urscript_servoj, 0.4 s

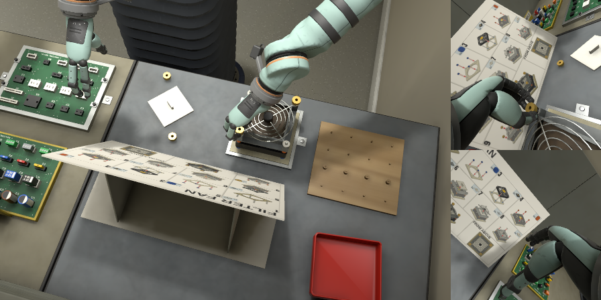R joints 121 25 -119 104 -126 59 -80, 462 15 245, 0 0 -100, 100 0 0, 81, tips 13 -10 103, 18 89 104, 3 90 105. L joints 52 78 -79 106 75 -28 22, 442 300 101, -1 0 -100, -82 57 1, 13, tips 12 -26 104, 20 -52 105, 5 -51 104. Torso joints 378. Base. Camera 843 374 933, -38 -10 -92, -25 97 0
servoj([2.1141, 0.4369, -2.0747, 1.8175, -2.2050, 1.0311, -1.4047]) # right
rq_move(0) # right
set_thumb([0.013, -0.010, 0.103]) # right
set_index([0.018, 0.089, 0.104]) # right
set_middle([0.003, 0.090, 0.105]) # right
servoj([0.9001, 1.3621, -1.3867, 1.8433, 1.3153, -0.4883, 0.3833]) # left
rq_move(215) # left
set_thumb([0.012, -0.026, 0.104]) # left
set_index([0.020, -0.052, 0.105]) # left
set_middle([0.005, -0.051, 0.104]) # left
set_torso([0.378])
set_base([0.000, 0.000, 0.0000])

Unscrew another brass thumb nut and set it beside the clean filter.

servoj([2.1172, 0.4412, -2.0742, 1.8207, -2.2036, 1.0310, -1.4063]) # right
servoj([0.6336, 1.2312, -1.0340, 2.0033, 0.8512, -1.1788, 1.5864]) # left
rq_move(255) # left
set_thumb([0.014, -0.039, 0.100]) # left
set_index([0.019, -0.047, 0.104]) # left
set_middle([0.005, -0.046, 0.102]) # left
set_torso([0.376])
set_base([0.000, 0.000, -0.0003])
